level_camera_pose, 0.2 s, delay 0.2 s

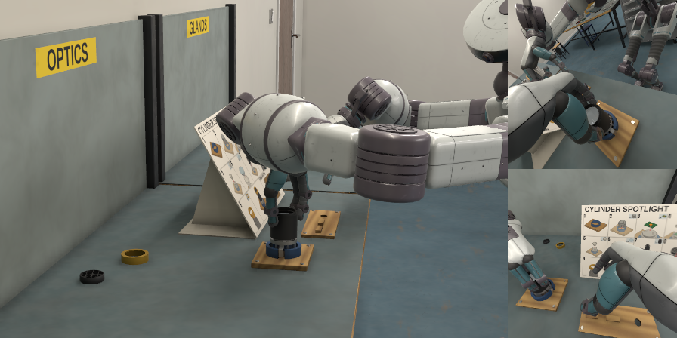R 133 457 1931, -17 84 -52, -95 -1 31, 48, tips 21 11 153, 21 104 155, 8 55 93. L 71 498 1739, 0 100 0, -67 0 -74, 55, tips 23 -18 153, 34 -93 155, 9 -94 155. Base. Camera 600, 0 22 97, 100 -1 0
R533614733483584448405499531048t500500500i500500500m500500500 L518624685500600500433500426055t500500500i500500500m500500500 B500500500

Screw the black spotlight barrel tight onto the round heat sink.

L518624685500600500441500419065t499506500i500493500m500493500
